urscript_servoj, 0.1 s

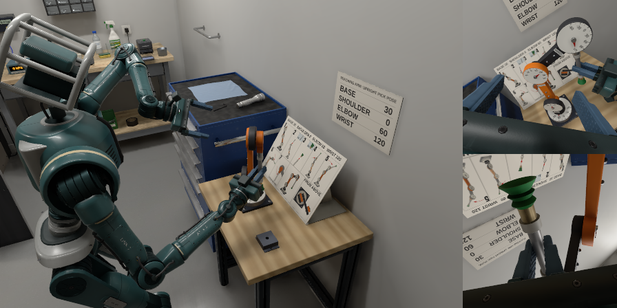R joints 14 14 -17 91 -45 10 65, 610 -129 248, 86 43 27, -45 89 0, 13. L joints 123 27 -111 131 -141 72 67, 472 17 409, 89 -25 -39, -45 -68 -58, 103. Torso joints 387. Base. Camera 140 -966 904, 33 78 -52, 91 -42 -5
servoj([0.2517, 0.2502, -0.2942, 1.5934, -0.7868, 0.1821, 1.1421]) # right
rq_move(224) # right
servoj([2.1547, 0.4678, -1.9287, 2.2816, -2.4596, 1.2541, 1.1769]) # left
rq_move(15) # left
set_torso([0.387])
set_base([0.000, 0.000, 0.0000])

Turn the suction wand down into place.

servoj([0.2615, 0.2483, -0.2943, 1.5793, -0.7840, 0.1924, 1.1388]) # right
rq_move(254) # right
servoj([2.1548, 0.4684, -1.9289, 2.2806, -2.4594, 1.2528, 1.1760]) # left
